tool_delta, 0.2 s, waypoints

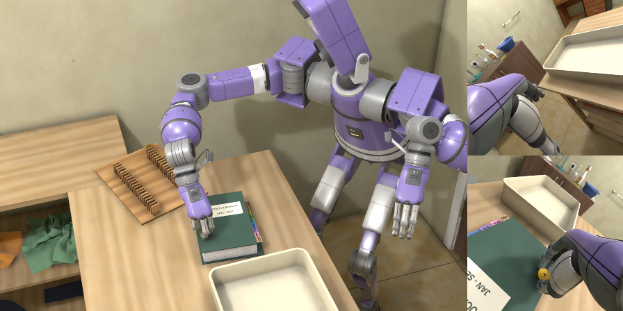R -128 1313 1334, 0 100 0, 38 0 -93, 16, tips 13 30 124, 24 61 125, 6 63 125, -10 43 56. L 372 1173 1218, 0 100 0, 33 0 94, 96, tips 15 12 123, 21 -106 124, 4 -106 125, -13 -107 122. Base. Camera 1378, -2 62 78, 100 4 0

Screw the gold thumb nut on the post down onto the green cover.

R500500500500500512484t508522493i498490496m499489496r500500500 L500500500 B500500500
